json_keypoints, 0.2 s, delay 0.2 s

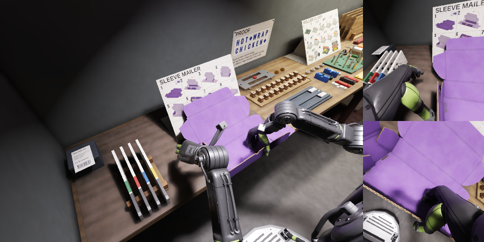R 395 -64 833, -33 5 -94, 94 3 -33, 58, tips 15 8 124, 21 80 125, 4 81 124, -13 81 121, -27 83 109. L 484 195 904, 23 -40 -89, -88 -47 -2, 96, tips 16 16 121, 21 -103 125, 4 -103 125, -13 -104 121, -27 -100 105. Base. Camera 116 441 1495, 64 -34 -69, -52 -85 -7
{"right": {"points": [434.4, -70.7, 945.7, 358.2, -65.5, 845.4, 431.5, -62.8, 819.9], "thumb": [15.1, 7.9, 124.2], "index": [20.8, 80.1, 124.6], "middle": [3.9, 81.1, 123.9], "ring": [-12.7, 80.8, 121.4], "little": [-27.0, 83.3, 109.3]}, "left": {"points": [455.9, 242.5, 1010.7, 432.7, 167.4, 903.1, 534.9, 222.3, 905.3], "thumb": [15.7, 16.0, 120.7], "index": [21.1, -103.4, 124.9], "middle": [3.9, -103.2, 125.1], "ring": [-12.5, -103.6, 121.2], "little": [-27.1, -99.6, 104.7]}, "base": [0.0, 0.0, 0.000]}

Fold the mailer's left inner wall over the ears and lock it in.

{"right": {"points": [433.9, -72.1, 934.2, 353.1, -67.6, 836.7, 429.1, -65.3, 807.7], "thumb": [15.1, 9.2, 124.3], "index": [21.0, 86.5, 125.9], "middle": [3.9, 85.0, 125.2], "ring": [-12.7, 80.6, 121.4], "little": [-27.2, 83.3, 109.3]}, "left": {"points": [493.6, 286.3, 962.6, 458.0, 175.6, 899.4, 553.7, 221.1, 864.3], "thumb": [17.0, 3.2, 124.9], "index": [21.0, -103.3, 125.0], "middle": [4.0, -103.4, 124.7], "ring": [-12.5, -103.8, 121.1], "little": [-27.7, -102.2, 103.3]}, "base": [-0.1, -0.1, 0.000]}
